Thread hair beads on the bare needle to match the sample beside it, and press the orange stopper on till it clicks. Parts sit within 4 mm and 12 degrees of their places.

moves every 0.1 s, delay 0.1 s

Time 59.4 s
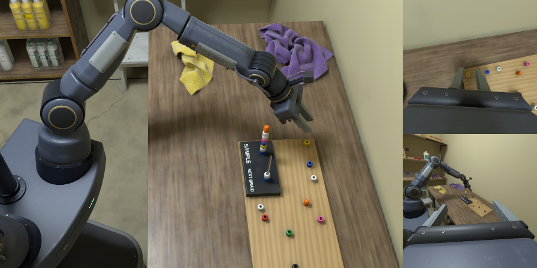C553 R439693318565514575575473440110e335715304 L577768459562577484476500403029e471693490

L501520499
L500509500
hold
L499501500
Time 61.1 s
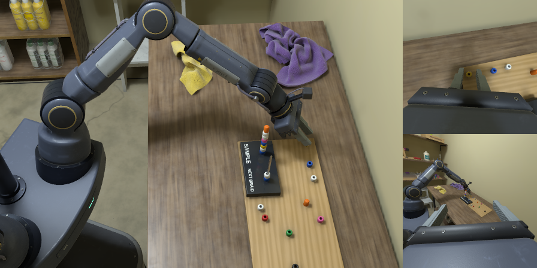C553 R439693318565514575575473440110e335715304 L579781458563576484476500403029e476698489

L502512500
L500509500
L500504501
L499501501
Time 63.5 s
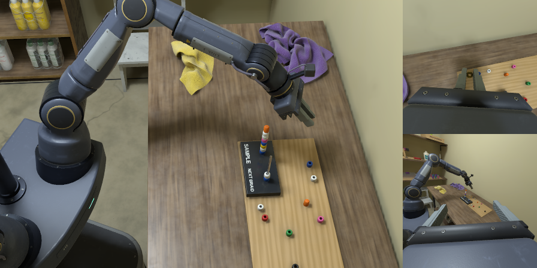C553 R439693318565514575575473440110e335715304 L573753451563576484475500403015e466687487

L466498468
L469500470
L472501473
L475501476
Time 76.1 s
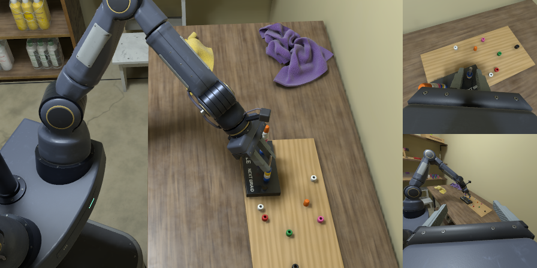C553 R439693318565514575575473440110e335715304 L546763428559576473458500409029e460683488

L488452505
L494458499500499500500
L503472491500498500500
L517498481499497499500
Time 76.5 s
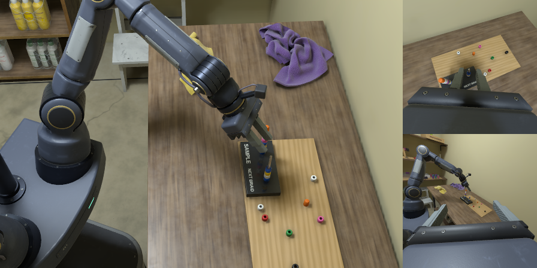C553 R439693318565514575575473440110e336715304 L543745428559576474460500408029e450677491

L527521474499497499500
L531532471500497500500
L531532470500497499500
L531533471500497499500
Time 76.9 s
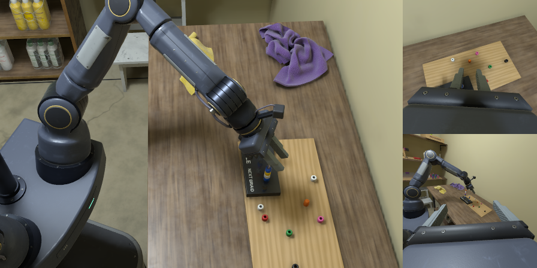C553 R439693318565514575575473440110e336715304 L554753417560576477464500407029e463683484

L531533471499497499500
L532533472499497499500
L532533475500497499500
L532533481500498499500
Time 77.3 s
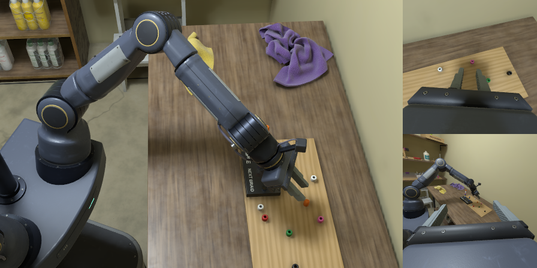C553 R439693318565514575575473440110e335715304 L567767405562576479468500405029e478694472

L530531487
L521522494
L512513497
L506505499
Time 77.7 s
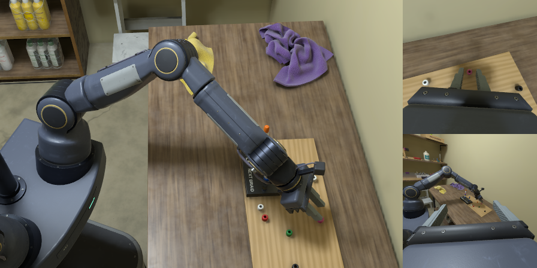C553 R439693318565514575575473440110e335715304 L578778399562576480469500405029e487706462

L503502500
hold
hold
hold
L502505501
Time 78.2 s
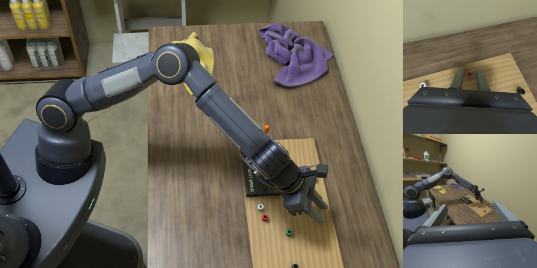C553 R439693318565514575575473440110e335715304 L579779399562575480469500405029e488709461

L504512500
L504517500
L502514500
L500508501
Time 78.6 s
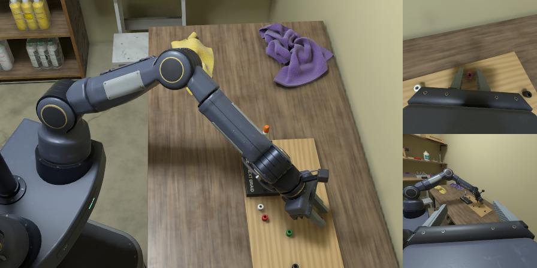C553 R439693318565514575575473440110e335715304 L580785398562576480469500405029e490711460

hold
hold
L499499501500500500480
hold
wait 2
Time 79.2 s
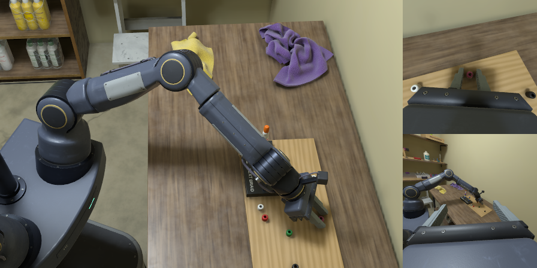C553 R439693318565514575575473440110e335715304 L581786398562575480469500405029e490712460

hold
hold
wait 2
L496494502
L492487504
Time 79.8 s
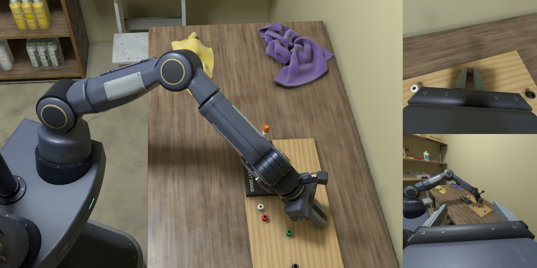C553 R439693318565514575575473440110e335715304 L580786398562575480469500405015e490712460

L485475508
L478466512500499500500
L473460519
L471458524500499500500
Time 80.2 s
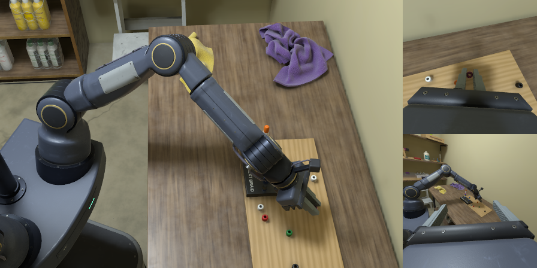C553 R439693318565514575575473440110e335715304 L574775402563575480470500405015e486704464

L471460529500498501500
L472461530
L472463531500499500500
L472469530500499500500
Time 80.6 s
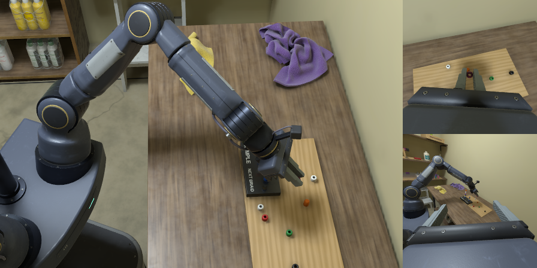C553 R439693318565514575575473440110e335715304 L562758413563575481472500404015e473690475

L472481529
L473493526
L479501519
L486502513
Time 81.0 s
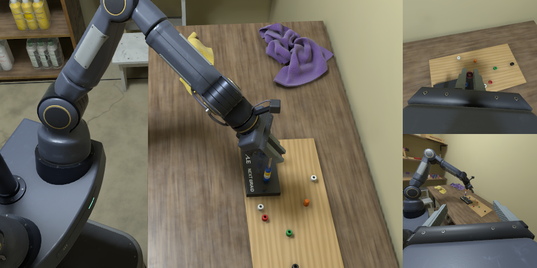C553 R439693318565514575575473440110e336715304 L551752424564575482472500404015e460681484

L493502507
L497501504
hold
hold
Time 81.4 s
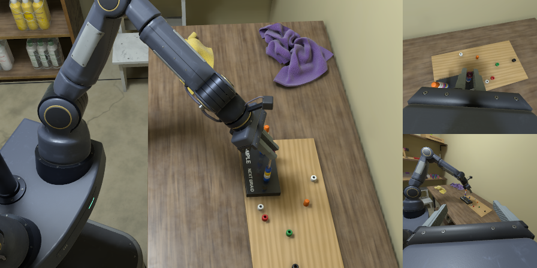C553 R439693318565514575575473440110e336715304 L548753427563575482472500404015e457679486

hold
L499502501
L499506501
L499511501
L499516500
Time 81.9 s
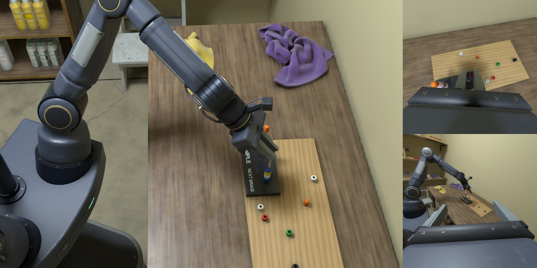C553 R439693318565514575575473440110e336715304 L548754427563575482472500404015e457679486

L499524501
L499528501
L499524501
L499515501500500500514
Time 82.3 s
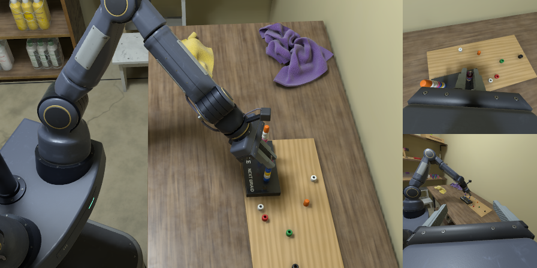C553 R439693318565514575575473440110e336715304 L548764427563575482472500404015e460681484

L499507501
hold
hold
hold
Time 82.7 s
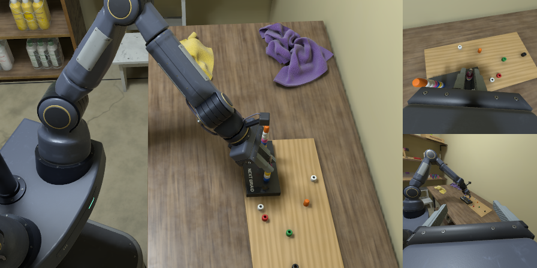C553 R439693318565514575575473440110e336715304 L548767427563575482472500404026e462682483

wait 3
L493498503
L486498503500502500500
L477499501500507501500
L474503495500512501500
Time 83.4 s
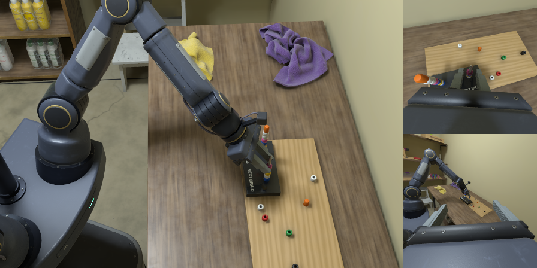C553 R439693318565514575575473440110e336715304 L546767427563575482472500404029e460681484

L479509488501516501500
L486514481501519502500
L491516477501520503500
L494516476501519502500
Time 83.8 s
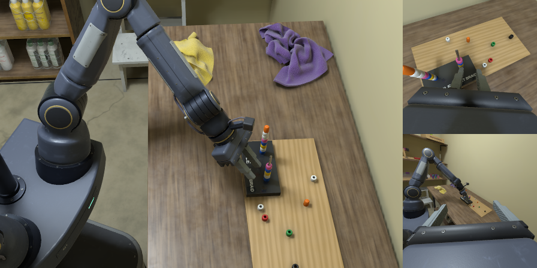C553 R439693318565514575575473440110e336715304 L537770423556577470452501412029e459681487

L502516473501516501500
L510517471500512501500
L514512478500506501500
L511506487
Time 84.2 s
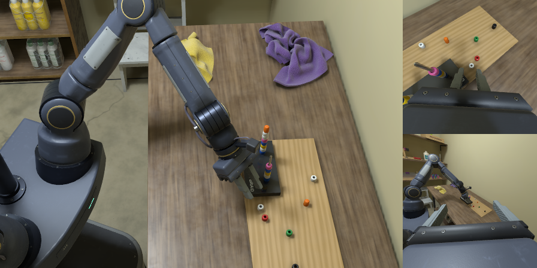C553 R439693318565514575575473440110e336715304 L538778411546579459433500426029e470690488

L506501494
hold
L501499501
hold
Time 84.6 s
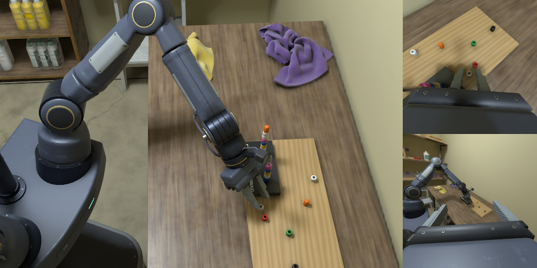C553 R439693318565514575575473440110e335715304 L541779407545579458432500427029e474694486

hold
hold
L501506499
L503513498
L503516498
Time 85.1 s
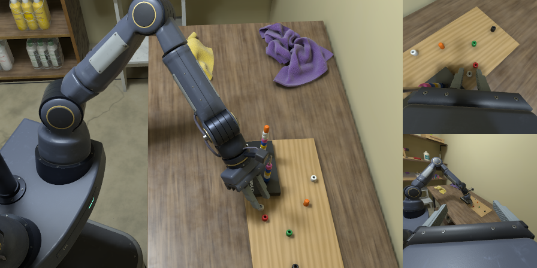C553 R439693318565514575575473440110e336715304 L542780407545579458432500427029e474694486

L502514499
L500508500
hold
hold
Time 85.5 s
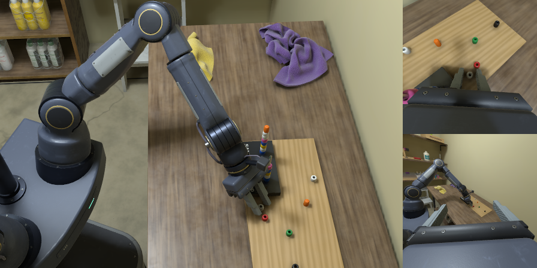C553 R439693318565514575575473440110e335715304 L543786406545579458432500427029e477696483

L499499501500500500480
hold
hold
hold
hold
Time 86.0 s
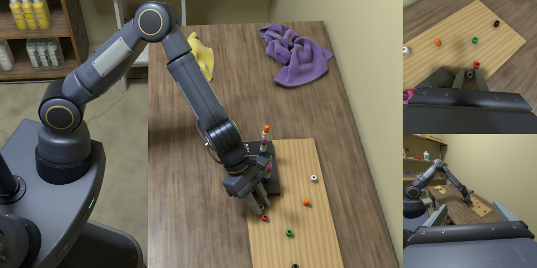C553 R439693318565514575575473440110e335715304 L543786406545579458432500427016e477696483

hold
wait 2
L500494501500500500504
L500487502500499500500
L500476504500497500500
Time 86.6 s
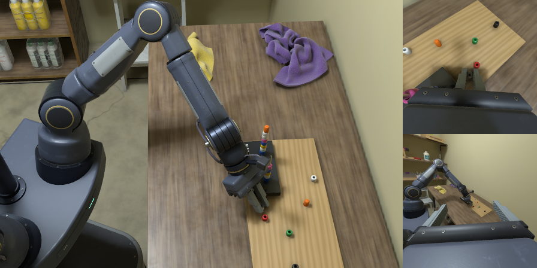C553 R439693318565514575575473440110e335715304 L543785406545579458432500427015e477696484

L501467507500494500500
L503459513500491500500
L505455519500488500500
L506455525500486500500
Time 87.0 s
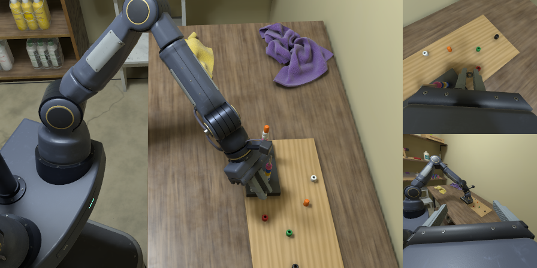C553 R439693318565514575575473440110e335715304 L544770410549579463440500420015e471691486

L506458528500485500500
L506465529500486500500
L506474527500489500500
L505486523500493500500
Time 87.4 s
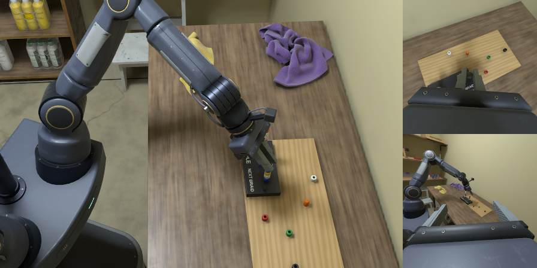C553 R439693318565514575575473440110e336715304 L547755421555579474457500410015e461683488

L503496516
L502501509
hold
hold
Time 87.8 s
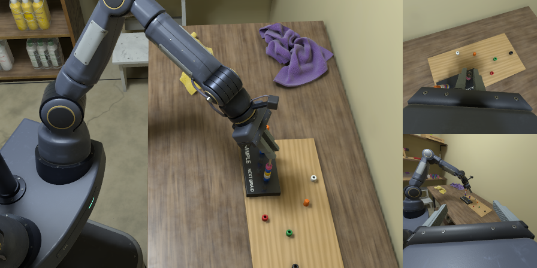C553 R439693318565514575575473440110e336715304 L548753427556579476461500408015e459682490

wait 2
L499502501
L499505502
L499509502
L499512501
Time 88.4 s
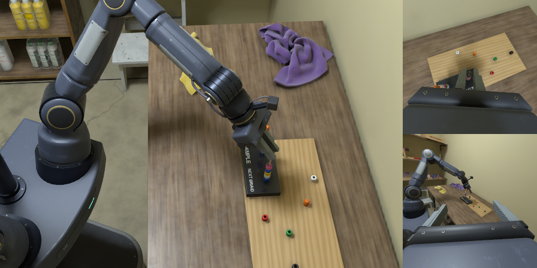C553 R439693318565514575575473440110e336715304 L548754427556579476461500408015e459682490

L499518501
L499520501
L499517501
L499511501500500499510
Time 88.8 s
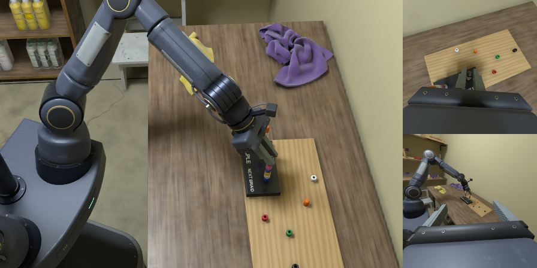C553 R439693318565514575575473440110e336715304 L548761427556579476461500408015e461683489

L499506501
hold
hold
hold
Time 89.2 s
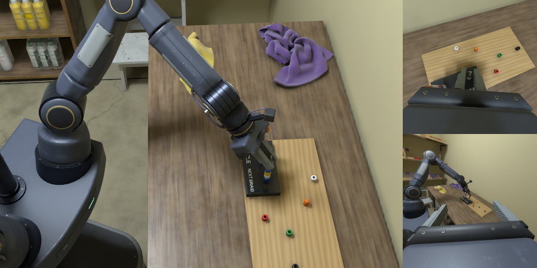C553 R439693318565514575575473440110e336715304 L548764427557579476461500408024e462684488

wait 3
L497494502
L493486503
L487474506500500501500
L486467508
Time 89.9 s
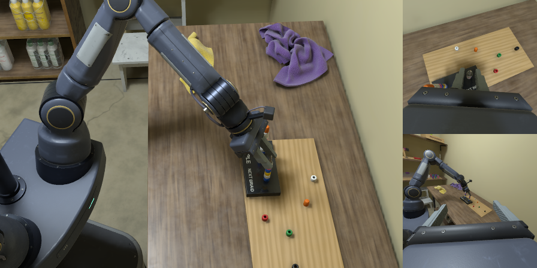C553 R439693318565514575575473440110e336715304 L547762427557579476461500408025e460683489

L498470509501500503500
L516480510502499504500
L535496509502499506500
L545511507502499506500
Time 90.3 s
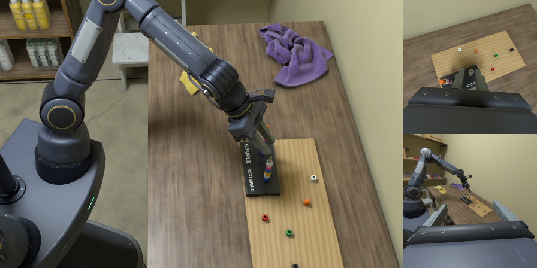C553 R439693318565514575575473440110e336715304 L547750431554581477461500408025e456681491

L548520505502499505500
L546525503502499504500
L539533500502499503500
L531540497
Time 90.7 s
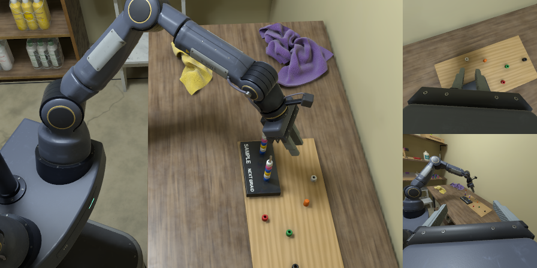C553 R439693318565514575575473440110e336715304 L566757432547586480462500407025e474694487

L523542495
L518540494
L512529495
L507517497
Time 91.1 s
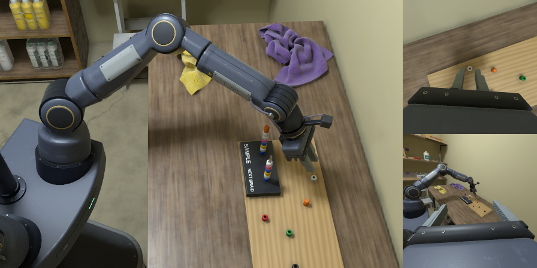C553 R439693318565514575575473440110e335715304 L577774430546587482463500407025e485706482

L503507500
hold
hold
L499500501
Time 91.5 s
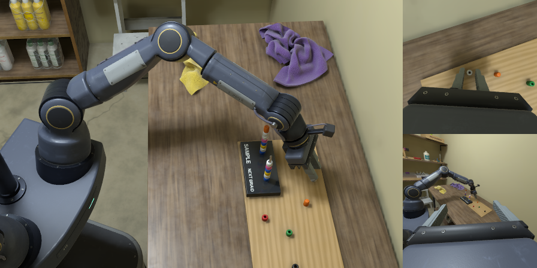C553 R439693318565514575575473440110e335715304 L579779429547587482463500407025e487710480

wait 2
L501502500
L502506499
L503511499
L504514499
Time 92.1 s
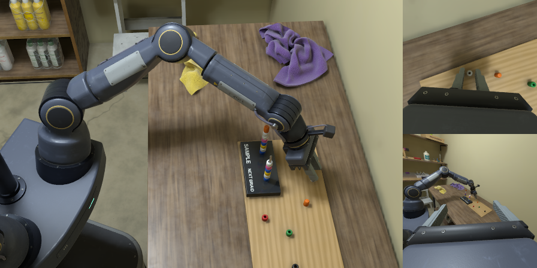C553 R439693318565514575575473440110e335715304 L580781429546587482463500407025e487711480

L503512500
L500508500
L499504501
hold
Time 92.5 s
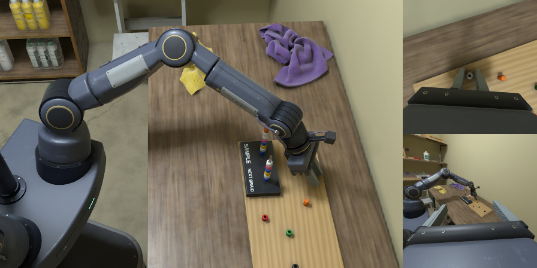C553 R439693318565514575575473440110e335715304 L581786429546587482463500407025e489714479

hold
L499499501500500500484
hold
hold
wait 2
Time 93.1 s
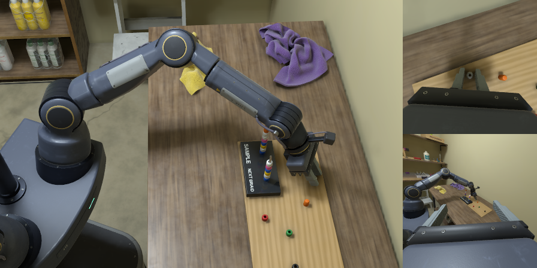C553 R439693318565514575575473440110e335715304 L581786429546587482463501407022e489714479

hold
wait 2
L497493501
L495485502
L490470504
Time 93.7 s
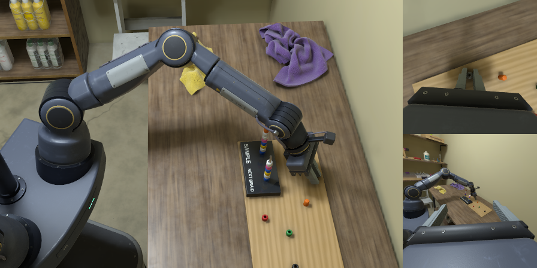C553 R439693318565514575575473440110e335715304 L580786429546587482463501407014e489713479

L485460506
L478453505500498500500e478467507
L471454502500497501500e474464505
L462457498500496501500
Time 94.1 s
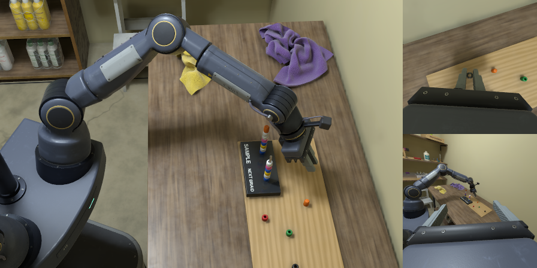C553 R439693318565514575575473440110e335715304 L575771431547586482464500407014e483703482

L457464496500496500500
L457472494500496500500
L459479494500496501500
L469490497
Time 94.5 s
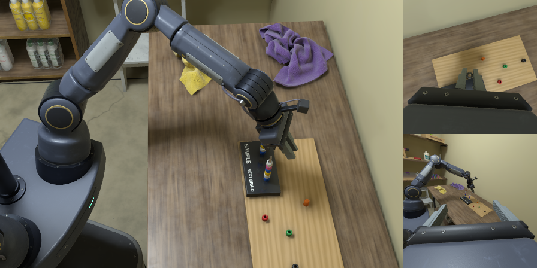C553 R439693318565514575575473440110e335715304 L558755429548586485469501405014e469688485

L479498499
L490501500
L495500500
hold
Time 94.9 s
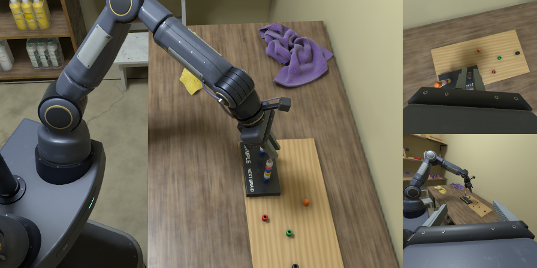C553 R439693318565514575575473440110e336715304 L549753428548587486471500404014e463683485

hold
hold
L500501500
L500503499
L500504499
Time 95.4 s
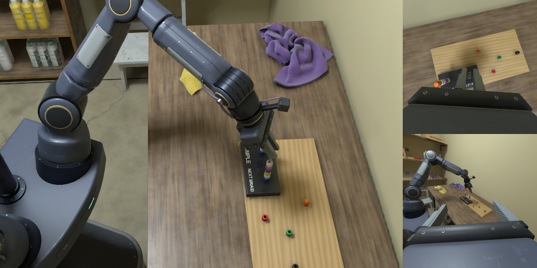C553 R439693318565514575575473440110e335714304 L549753427547587486471500404014e463683485

L499506500
L499510500
L499514501
L499513501
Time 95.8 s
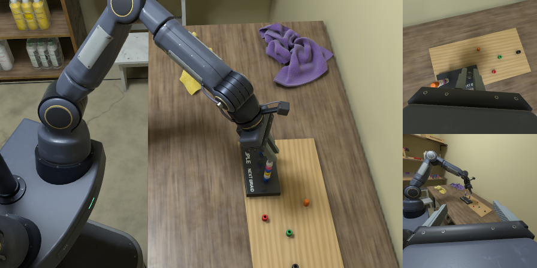C553 R439693318565514575575473440110e335714304 L549756427547587486471500404014e464684485

L499510501500500499515
hold
L499501501
hold
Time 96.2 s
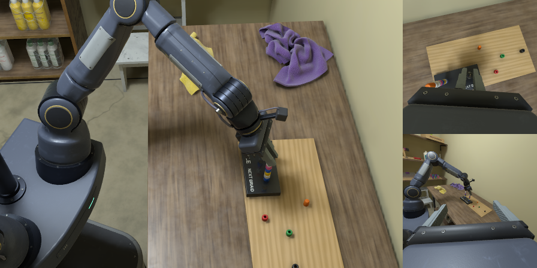C553 R439693318565514575575473440110e335714304 L549761427548587486471500404014e465685485

hold
hold
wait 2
L497494502
L493487503500499500500
